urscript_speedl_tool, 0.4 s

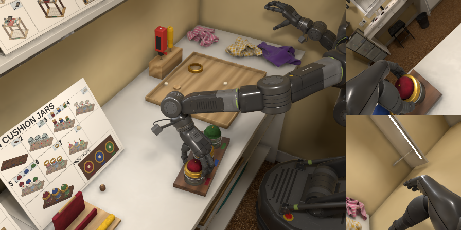R 466 843 1789, -70 41 59, -43 -90 11, 96, tips 15 -12 123, 21 106 124, 4 106 125, -13 107 122, -28 104 102. L 69 950 914, 0 100 0, -77 -1 64, 64, tips 15 -7 125, 23 -86 125, 7 -86 125, -10 -41 58, -21 -40 53. Base. Camera 1025, 0 63 78, 100 0 0

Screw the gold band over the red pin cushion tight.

speedl(in_tool([0.000, 0.000, 0.000, 0.00, 0.00, 0.00]), a=5) # right
rq_move(0) # right
set_thumb([0.000, 0.000, 0.000]) # right
set_index([0.000, 0.000, 0.000]) # right
set_middle([0.000, 0.000, 0.000]) # right
set_ring([0.000, 0.000, 0.000]) # right
set_little([0.000, 0.000, 0.000]) # right
speedl(in_tool([-0.001, 0.002, 0.009, 0.00, 0.00, 0.28]), a=5) # left
rq_move(125) # left
set_thumb([0.003, -0.001, 0.000]) # left
set_index([0.000, 0.000, 0.000]) # left
set_middle([0.000, 0.000, 0.000]) # left
set_ring([0.000, -0.002, -0.003]) # left
set_little([-0.001, -0.003, -0.003]) # left
set_base([0.000, 0.000, 0.000])
